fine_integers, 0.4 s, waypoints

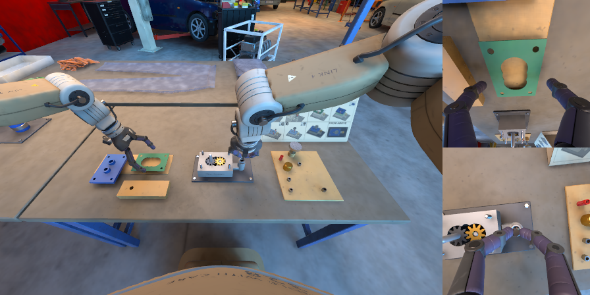R 447 -77 93, 35 -6 -93, -15 -99 0, 8, tips 0 -13 145, 0 12 146. L 473 299 44, 0 -35 -94, 100 0 0, 98, tips 0 58 146, 0 -57 147. Base. Head 0 48. Camera 108 2 516, 67 0 -75, 0 -100 0
44707,-7730,9328,30518,-2310,5605,848,0,-1273,14541,0,1235,14604,47313,29861,4443,20308,20212,-3687,9834,0,5804,14634,0,-5691,14679,0,0,0,24,8386

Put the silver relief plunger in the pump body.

44759,-7718,8590,30563,-2427,5531,0,0,-197,14155,0,-259,13957,47285,29860,4435,20342,20230,-3699,9867,0,5819,14631,0,-5723,14675,35,62,0,31,8384
